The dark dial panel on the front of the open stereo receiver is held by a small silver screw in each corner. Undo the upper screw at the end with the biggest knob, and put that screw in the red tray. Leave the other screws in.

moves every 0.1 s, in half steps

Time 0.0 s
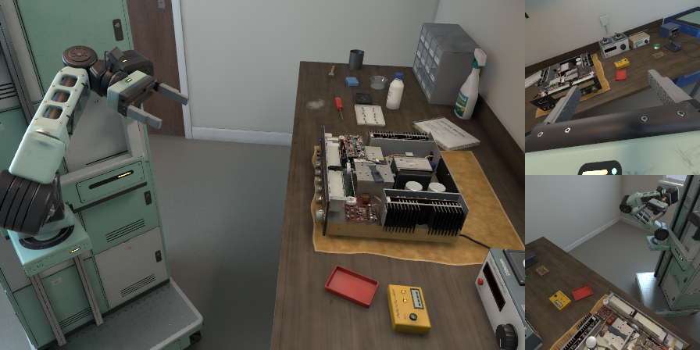C535 R453606458591529469468500405110e392622399

R498498502
R498494502
R500484502e500484500
R500470502e500468500
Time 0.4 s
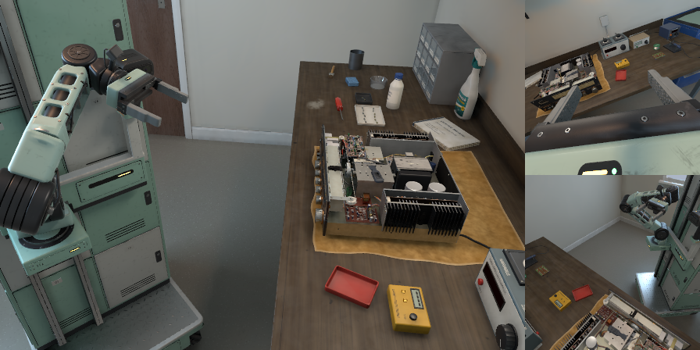C535 R453604458590529469468500405110e391621399

R500454502e500454500
R498444502e498450502
R498442502e498448502
R498446502e500450502
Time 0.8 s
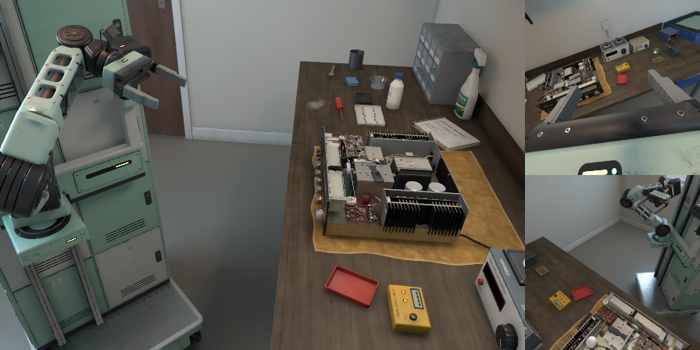C535 R453593458590529469468500405110e391612399

R500448502e500450502
R500452502e500452500
R500452502e500452500
R498452502e500452500
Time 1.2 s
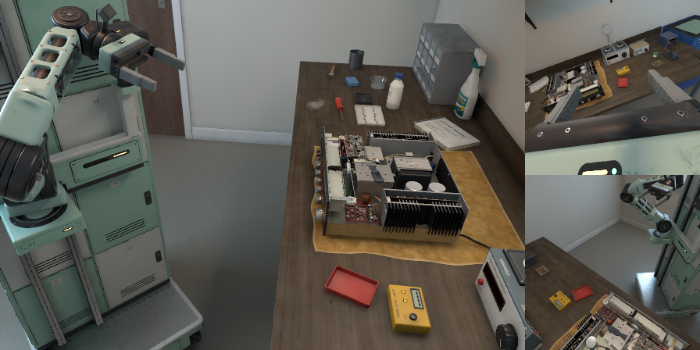C535 R453584458590529469468500405110e391602399

R498452502e500452500
R498456502e500454500
R500466502e502460498
R500480502e502476498
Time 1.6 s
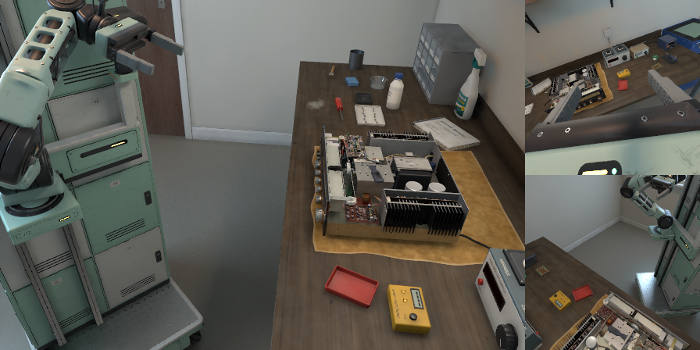C535 R453576458590529469468500405110e391593399

hold
hold
R510514510502500502500e492494502
R527532519503498505500e482486502
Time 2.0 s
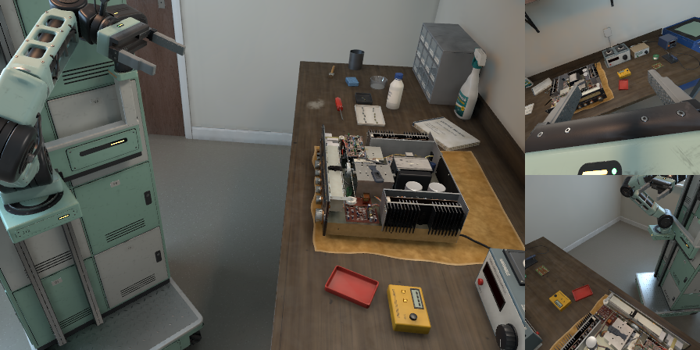C535 R454578459590530470468500405110e391592399

R545554527507496511500e470474505
R556570530511496514500e472468511
R563580535513496513500e497482515
R566584536513496513500e530502516
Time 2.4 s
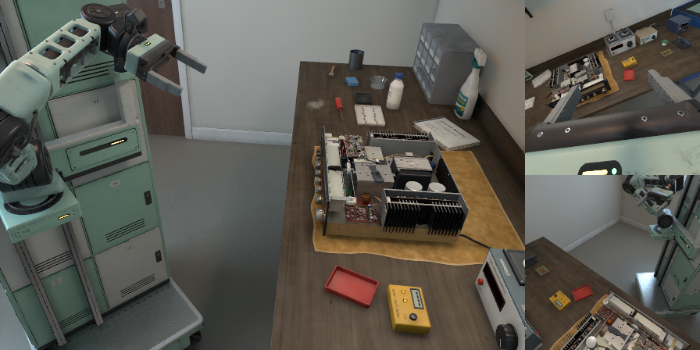C535 R466591465588540474470504405110e387587401

R566584536512494516500e553520515
R564582537512494516500e561526515
R564582537512494516500e563532514
R564582539511496514500
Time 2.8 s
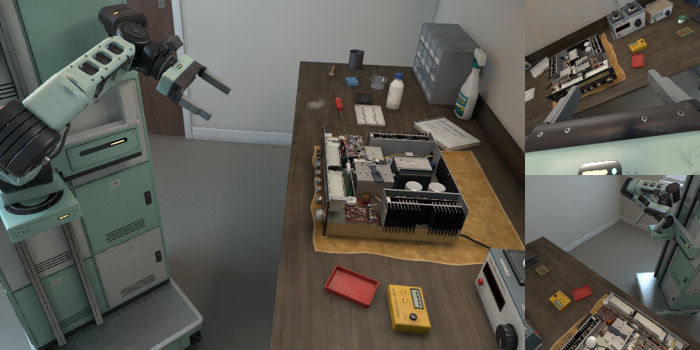C535 R478608471584551480472509404110e398591404

R564582537511496514500
R564582539511494514500
R564580537513494513500
R564580537513496513500e562552519
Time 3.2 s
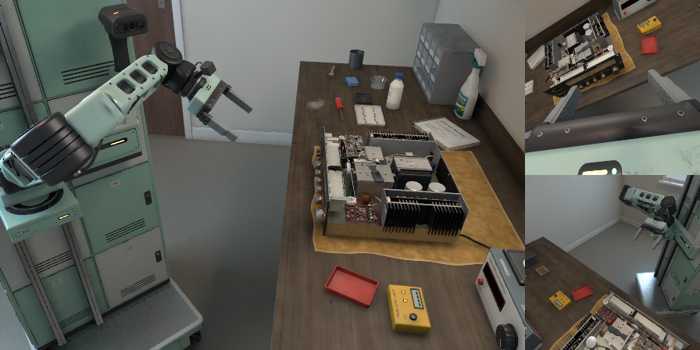C535 R490622477580558486474514404110e410599408

R559576534511496514500
R552566531509496512500
R540552524508496508500
R529536518506498507500
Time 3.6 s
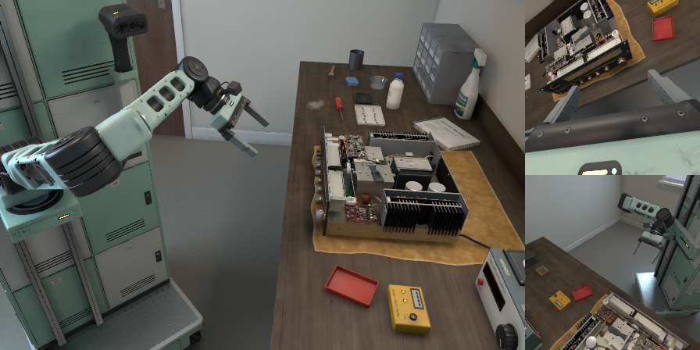C535 R501637483575566493475519405110e420607411

R515520511
hold
hold
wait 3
R498496502
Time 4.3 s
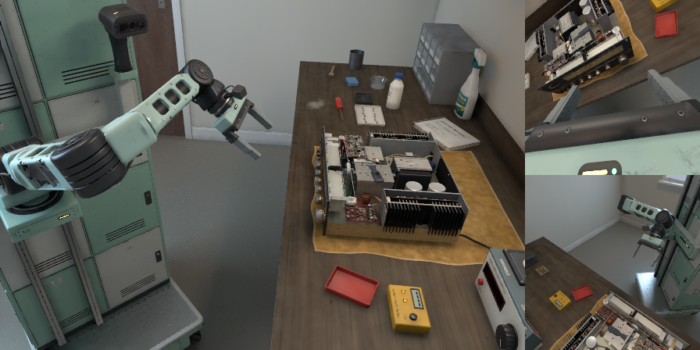C535 R503638484574567493475519405110e421609412

hold
hold
hold
R507510496502500491460
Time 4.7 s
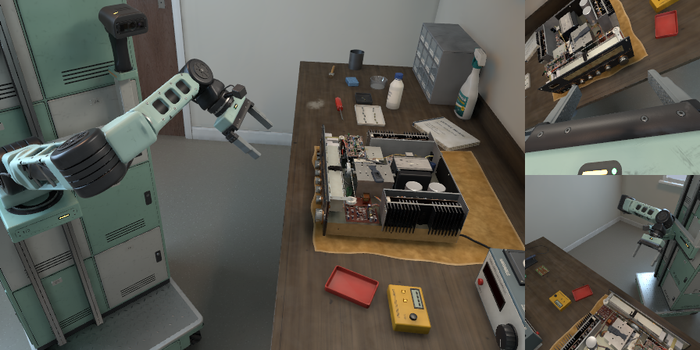C535 R503638484574567493475519405110e421609413

R520524487505502485460
R534544478506504474460
R545554473509504467460e505570466
R551560470510504463460
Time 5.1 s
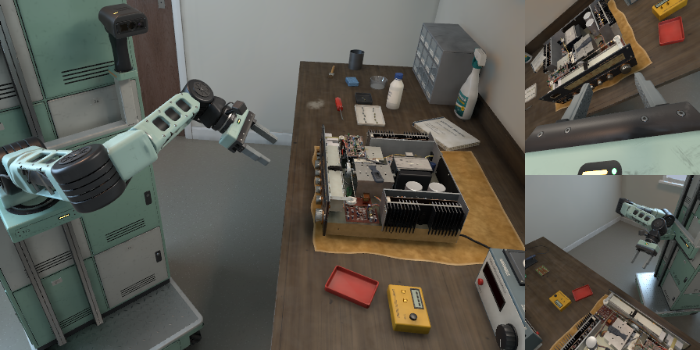C535 R509646480583555494476526407070e422617408

R553558470510504461460
R553556472509504459460
R553556472512504460486
R557554471512504460500
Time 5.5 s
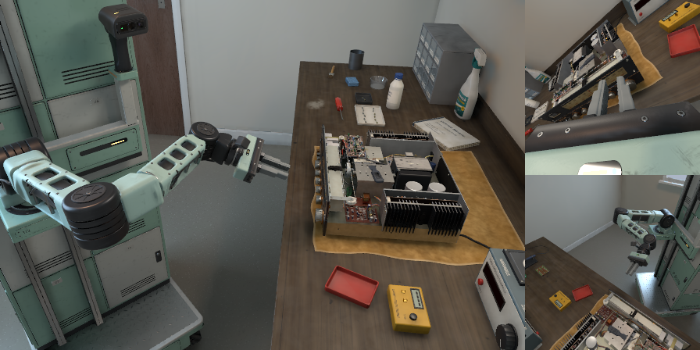C535 R518656475593535495481537409016e423635403

R559552470510504461500
R558546475508504463500
R554540477509504465500
R551532482506504472500
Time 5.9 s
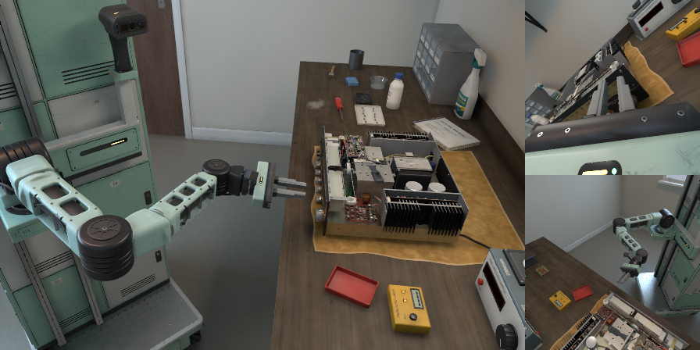C535 R531667468599509493490548413016e424655403

R548522485504502481500
R541512491
R533508492
R518502500500500498500
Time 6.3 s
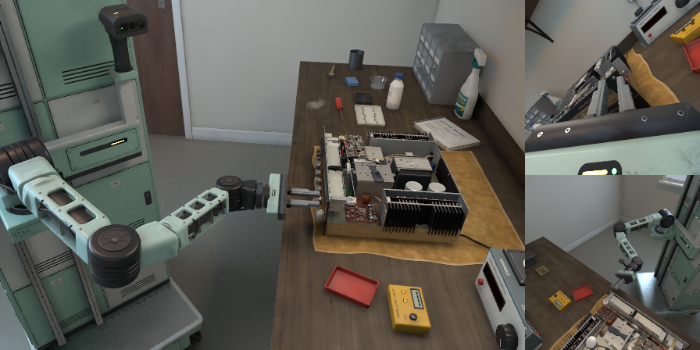C535 R539671466600500492493550414016e426662406

hold
hold
hold
R506496499
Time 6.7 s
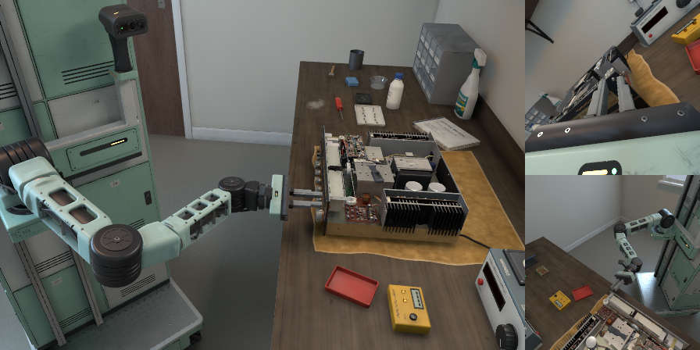C535 R540671466600500492493550414016e426663407

R514496497
R514496497
R510496500
R506496501
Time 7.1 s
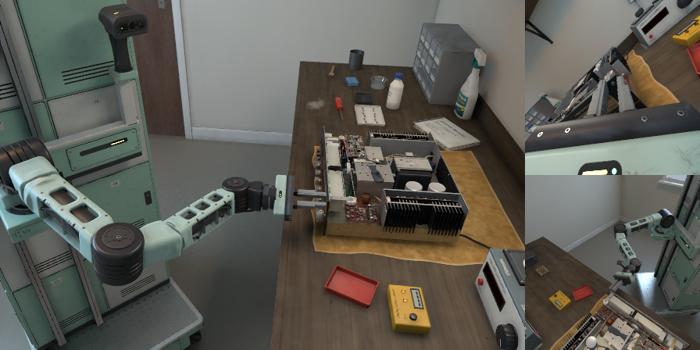C535 R543670465600500492493550414016e427662408

R505498503
R502498502
hold
hold
R500498502500500500484
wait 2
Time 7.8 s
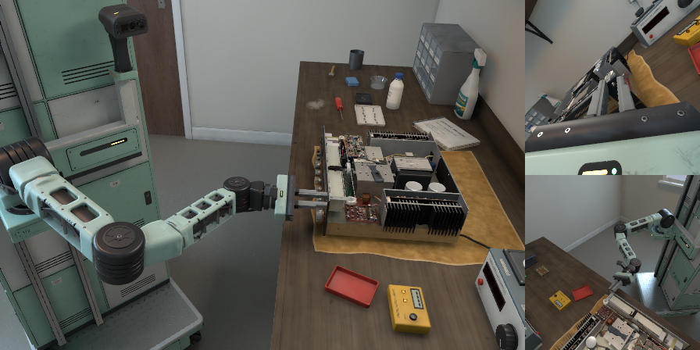C535 R544670465600500492493550414016e427662408

hold
hold
hold
hold
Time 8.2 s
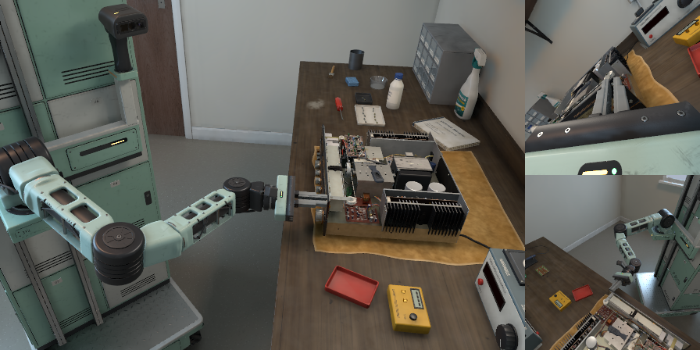C535 R544670465600500492493550414006e427662408

hold
R501498504476500501500
R501498504431500505500
R501498504393500508500
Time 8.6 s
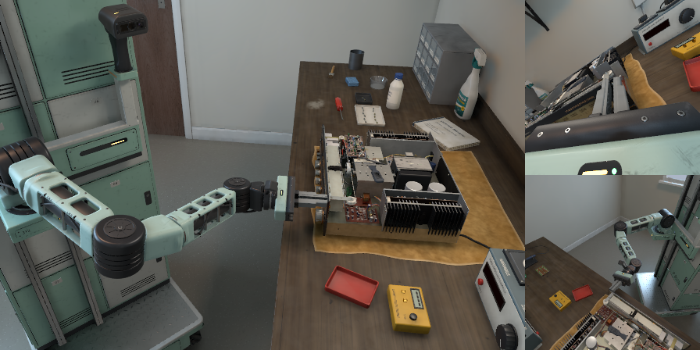C535 R544671465600500492492524403006e428657408

R503498503377500508500
R503496503375498508500
R503496503375500510500
R503496503373500510500
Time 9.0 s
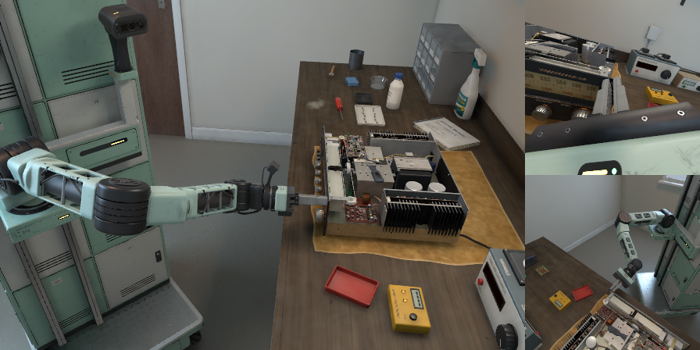C535 R544671465600500492493445417005e432635414

R503496503373500508500
R503496503375500508500
R502496502375500508500
R502496502375500508500
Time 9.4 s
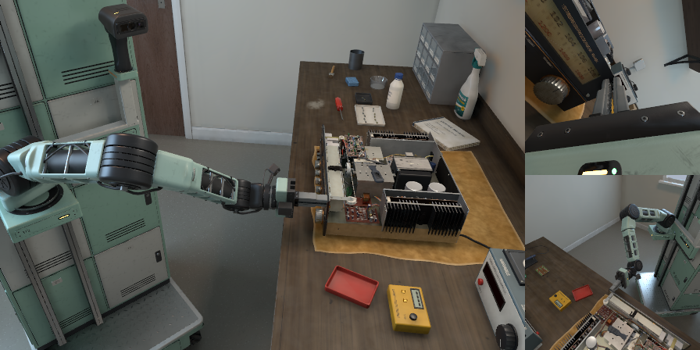C535 R544671465600500492499401486005e434617427

R502496502375500508500
R502494502373500508500
R502494502375500510500
R502494502375500508500
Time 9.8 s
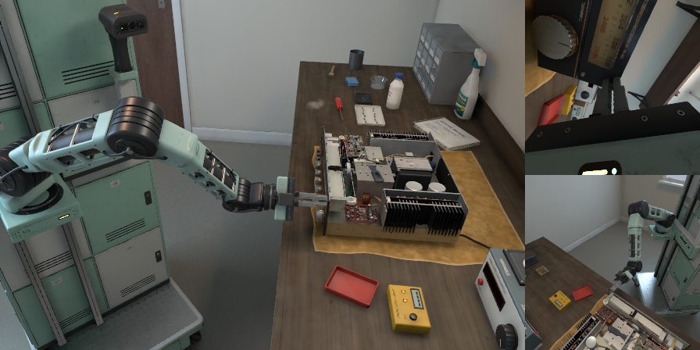C535 R544671465600501492505423564005e436607442

R502494502375500508500
R502494502375500508500
R503494503375500508500
R503494503377500508500
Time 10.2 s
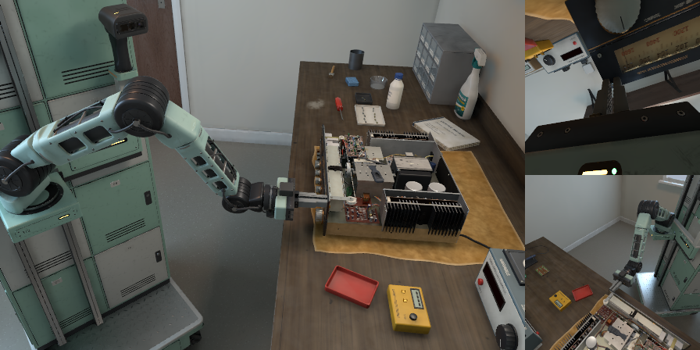C535 R544671465600501492508486599005e436602457

R503494503374500506500
R503494503374500506500
R503494503375500508500
R503494503375500508500
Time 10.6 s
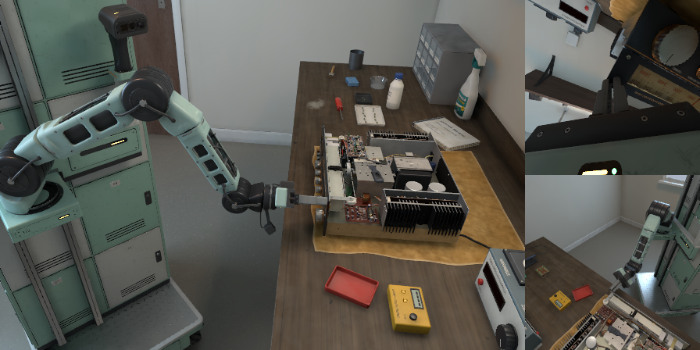C535 R544671465600501492506564576005e436601472

R503494503377500508500
R503494503375498508500
R503494505375500508500
R503494505375500508500e493532588
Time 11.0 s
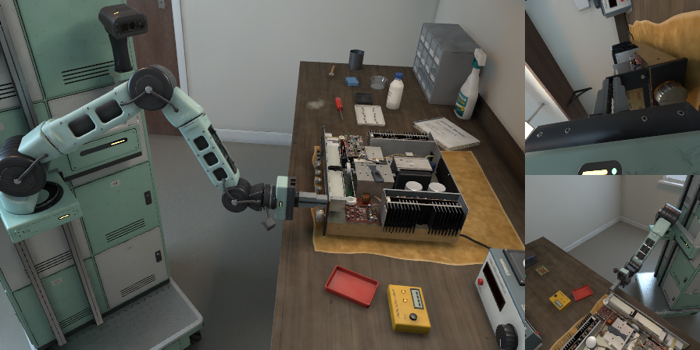C535 R544671465600501492499600504005e435603487

R503494505375498508500
R503496505375498508500
R503496505375498508500
R503494505398498505500
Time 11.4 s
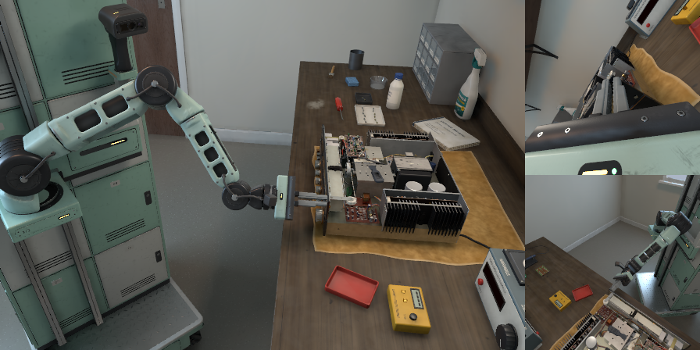C535 R544671465600501492493562422005e433611503

R503494505443500503500
hold
R503496505498498498500
hold
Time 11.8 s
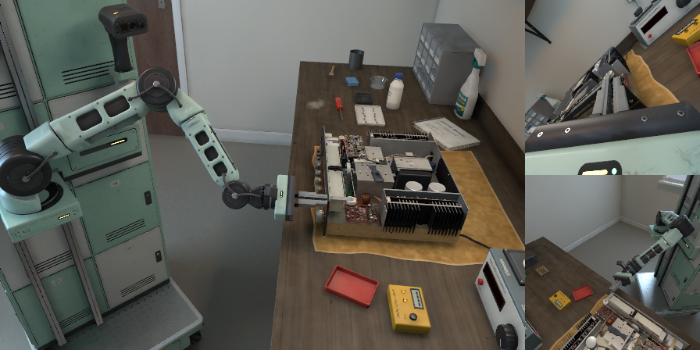C535 R544671465600501491492550414005e433615508

hold
R503496505500498498511
hold
hold
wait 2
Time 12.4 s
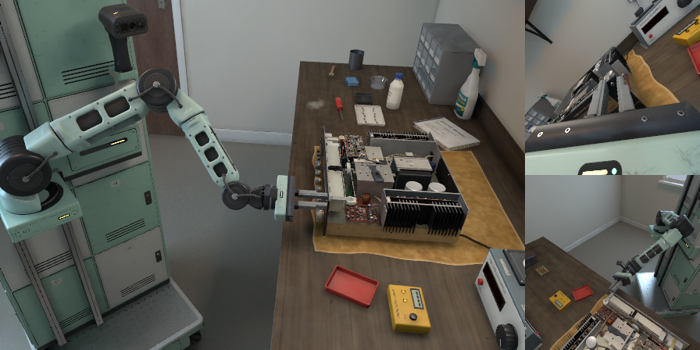C535 R544671465600500492493550414016e433615508

R503496505500500500500
R501496504508500498500
R501496504546500496500
R498496502589500494500
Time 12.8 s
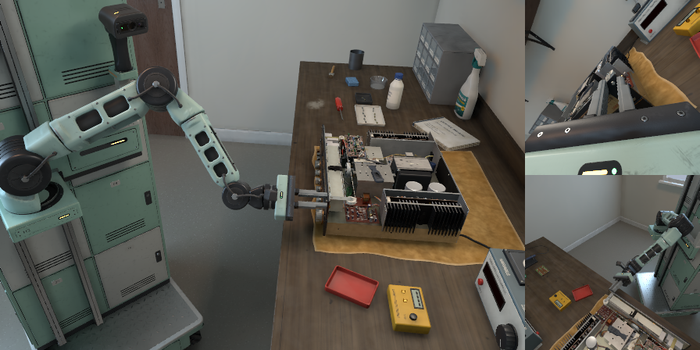C535 R544671465600500492493559419016e433614506

R496496501617500492500
R496496499625500490500
R496498501623500491500
R496498501623498491500
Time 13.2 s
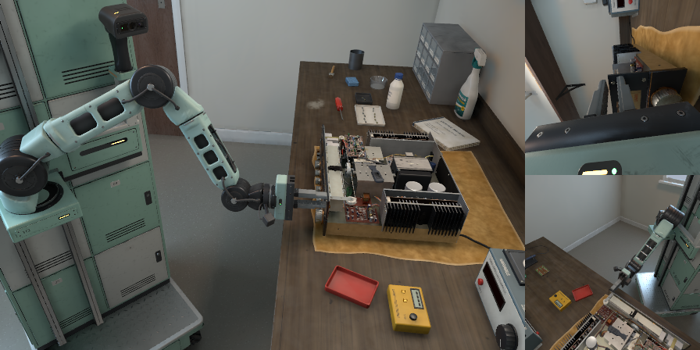C535 R543671465600500491499599487016e435605491

R496498501621498491500
R498498500623498492500
R498498500623498492500
R500498500623498492500
